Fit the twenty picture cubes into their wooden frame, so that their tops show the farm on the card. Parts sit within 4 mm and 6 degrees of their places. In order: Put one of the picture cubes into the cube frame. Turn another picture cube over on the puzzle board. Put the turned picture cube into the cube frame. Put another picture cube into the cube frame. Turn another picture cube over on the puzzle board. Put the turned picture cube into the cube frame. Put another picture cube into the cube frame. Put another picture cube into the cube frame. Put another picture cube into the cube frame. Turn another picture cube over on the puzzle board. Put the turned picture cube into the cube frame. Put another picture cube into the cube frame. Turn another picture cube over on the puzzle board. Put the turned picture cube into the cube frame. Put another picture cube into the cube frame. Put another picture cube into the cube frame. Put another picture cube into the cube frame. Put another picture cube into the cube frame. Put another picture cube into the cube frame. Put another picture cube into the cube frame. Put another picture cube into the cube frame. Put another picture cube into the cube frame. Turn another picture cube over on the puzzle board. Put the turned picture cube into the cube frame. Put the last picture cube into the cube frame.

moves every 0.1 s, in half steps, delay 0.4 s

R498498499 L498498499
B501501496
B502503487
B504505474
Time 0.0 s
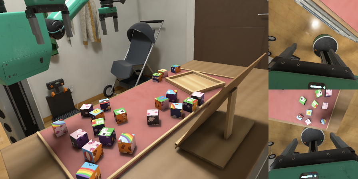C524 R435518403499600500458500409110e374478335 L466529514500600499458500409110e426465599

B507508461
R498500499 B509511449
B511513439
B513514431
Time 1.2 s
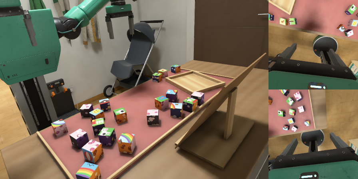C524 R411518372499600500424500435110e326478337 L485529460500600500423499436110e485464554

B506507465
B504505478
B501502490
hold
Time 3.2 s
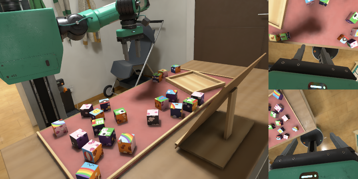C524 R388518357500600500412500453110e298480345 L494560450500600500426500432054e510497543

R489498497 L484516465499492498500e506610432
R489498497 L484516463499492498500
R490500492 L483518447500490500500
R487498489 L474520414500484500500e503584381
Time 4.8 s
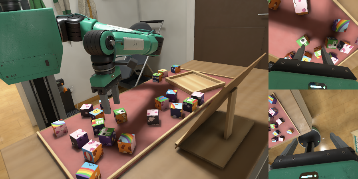C524 R378518347500600500412500453110e287484346 L473577379500600501466501406054e514540459

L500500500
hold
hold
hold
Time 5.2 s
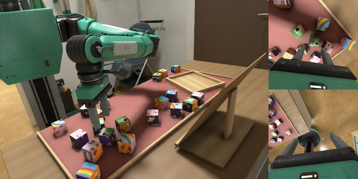C524 R376518345500600500412500453110e285484346 L469577367500600500474500404054e509539449

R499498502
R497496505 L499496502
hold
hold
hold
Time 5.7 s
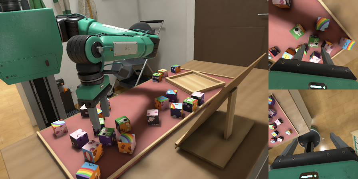C524 R376518345500600500412500453110e285484346 L470577367500600500473500404054e509539449

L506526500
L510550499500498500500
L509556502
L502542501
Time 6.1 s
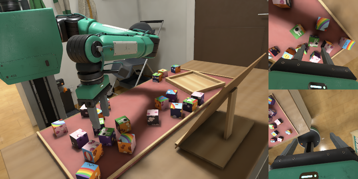C524 R376518345500600500412500453110e285484346 L469577368500600500474500404054e509539449

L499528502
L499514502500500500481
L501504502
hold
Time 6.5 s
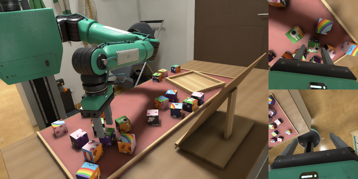C524 R376518345500600500412500453110e285484346 L471587367500600500475500403054e509543451

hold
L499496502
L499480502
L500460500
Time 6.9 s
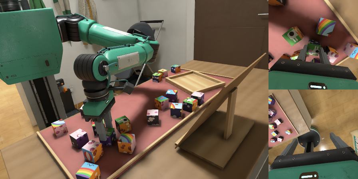C524 R376518345500600500412500453110e285484346 L471589367500600500475500403039e509544451

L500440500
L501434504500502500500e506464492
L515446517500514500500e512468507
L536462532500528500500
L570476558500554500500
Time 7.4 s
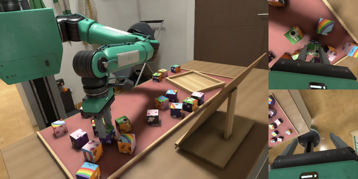C524 R376518345500600500412500453110e285484346 L471582367500600500474500403039e509542450

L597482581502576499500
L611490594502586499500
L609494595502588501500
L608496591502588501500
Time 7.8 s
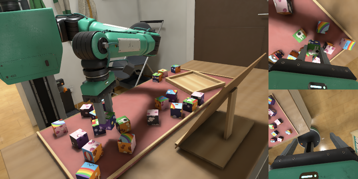C524 R376518345500600500412500453110e285484346 L478573373500600500454500411039e514536457

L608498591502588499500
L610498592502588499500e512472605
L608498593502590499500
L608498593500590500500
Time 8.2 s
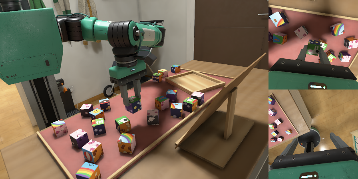C524 R376518346500600500412500453110e285484346 L501572393499600500411499455039e522532482

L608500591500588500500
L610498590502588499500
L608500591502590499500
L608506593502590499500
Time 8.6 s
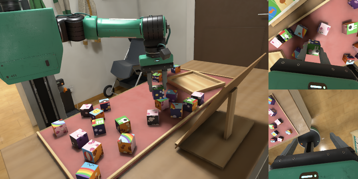C524 R376518345500600500412500453110e285484346 L521572410500600500400500510039e523527504

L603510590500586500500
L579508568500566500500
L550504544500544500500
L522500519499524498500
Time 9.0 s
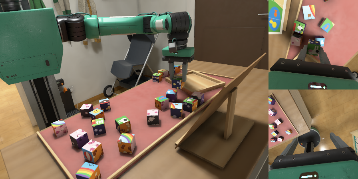C524 R376518345500600500412500453110e285484346 L544573429500600500426500567039e521523520

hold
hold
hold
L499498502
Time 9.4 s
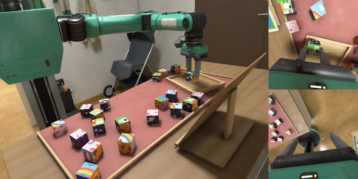C524 R376518346500600500412500453110e285484346 L560575442499600500460500591039e519521525

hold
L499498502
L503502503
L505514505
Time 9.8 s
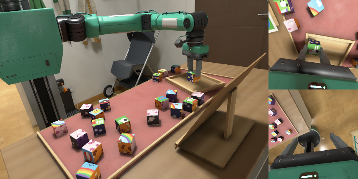C524 R376518345500600500412500453110e285484346 L560575442500600499461501592039e519521525

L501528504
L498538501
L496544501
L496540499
